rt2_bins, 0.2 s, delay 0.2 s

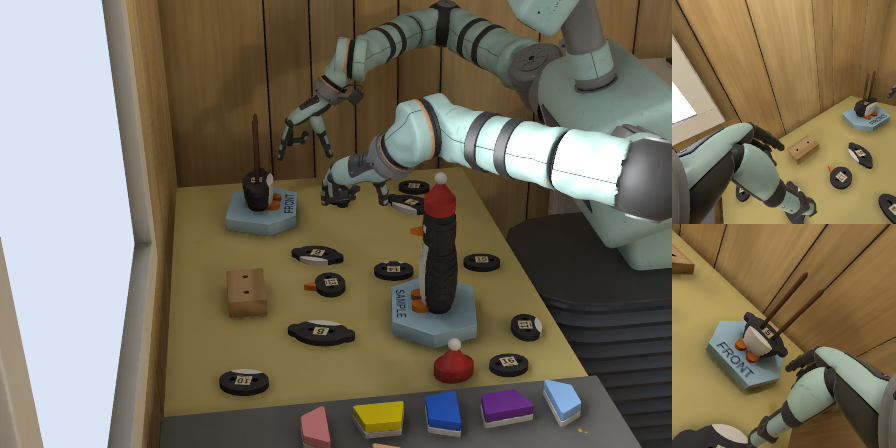R 574 -282 94, -1 7 -100, 100 1 -1, 56, tips 13 -8 104, 13 86 105, 5 36 62. L 521 200 222, -6 -50 -86, -99 12 0, 47, tips 13 1 105, 13 -80 106, 5 -37 62. Base. Camera 626 1424 805, -6 -89 -45, -100 8 -2

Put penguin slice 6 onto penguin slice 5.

0 111 127 107 99 130 117 77 128 128 128 128 128 128 128 128 128 128 128 128 128 128 128 108 128 128 128 128 128 128 128 128 128 128 128 128
